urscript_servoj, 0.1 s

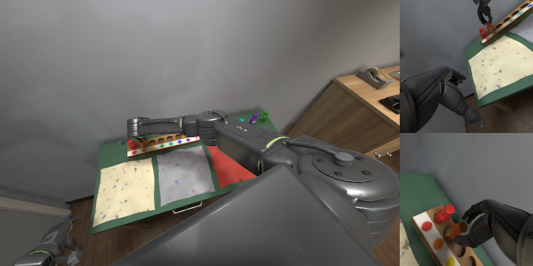R joints 59 3 -84 57 28 -56 64, 610 46 888, 0 0 -100, 99 11 0, 36, tips 13 15 105, 20 63 105, 5 64 105, -9 34 55, -18 33 50. L joints -47 44 13 142 21 -58 31, 300 303 937, 0 0 -100, -100 0 0, 81, tips 13 10 103, 18 -89 104, 3 -90 105, -11 -90 102, -24 -88 86. Torso joints 842. Base. Head -28 55. Camera 117 -32 1501, 51 -27 -82, -47 -88 0
servoj([1.0298, 0.0511, -1.4677, 0.9968, 0.4901, -0.9726, 1.1109]) # right
rq_move(142) # right
set_thumb([0.013, 0.015, 0.105]) # right
set_index([0.020, 0.063, 0.105]) # right
set_middle([0.005, 0.064, 0.105]) # right
set_ring([-0.009, 0.034, 0.055]) # right
set_little([-0.018, 0.033, 0.050]) # right
servoj([-0.8148, 0.7623, 0.2274, 2.4751, 0.3591, -1.0159, 0.5464]) # left
rq_move(0) # left
set_thumb([0.013, 0.010, 0.103]) # left
set_index([0.018, -0.089, 0.104]) # left
set_middle([0.003, -0.090, 0.105]) # left
set_ring([-0.011, -0.090, 0.102]) # left
set_little([-0.024, -0.088, 0.086]) # left
set_torso([0.842])
set_base([0.000, 0.000, 0.0000])
set_head([-0.4896, 0.9584])

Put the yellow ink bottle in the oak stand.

servoj([1.0626, 0.1265, -1.4457, 1.1597, 0.5087, -1.0762, 1.1241]) # right
rq_move(132) # right
set_thumb([0.013, 0.013, 0.105]) # right
set_index([0.020, 0.064, 0.105]) # right
set_little([-0.017, 0.033, 0.049]) # right
servoj([-0.8149, 0.7620, 0.2272, 2.4766, 0.3581, -1.0172, 0.5468]) # left
set_head([-0.4911, 0.9581])
